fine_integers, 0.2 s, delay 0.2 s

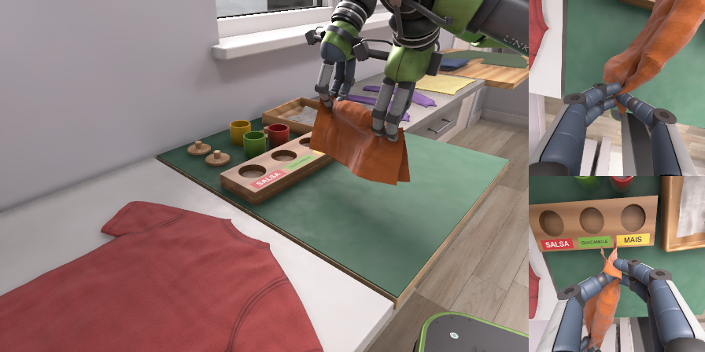R 528 4 953, 9 -2 -100, -26 -96 0, 0, tips 0 -6 142, 12 4 143, -12 5 144. L 393 116 953, 12 0 -99, -16 -99 -2, 0, tips 0 7 142, 12 -3 145, -12 -6 145. Base. Camera 322 671 1173, 42 -76 -50, -88 -47 -3
52799,416,95265,30984,-4163,1510,0,0,-647,14170,1152,365,14334,-1151,488,14434,39317,11604,95274,-31107,2606,-1834,0,0,702,14207,1151,-336,14453,-1151,-551,14453,0,0,0

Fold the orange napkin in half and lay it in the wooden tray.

59554,-8731,96119,30893,-3802,2364,0,0,1750,12583,1152,-1432,13324,-1152,-1525,13252,44881,693,96133,-31171,3432,-2961,0,0,-1772,12562,1151,1755,13242,-1152,1607,13253,8,-9,-2
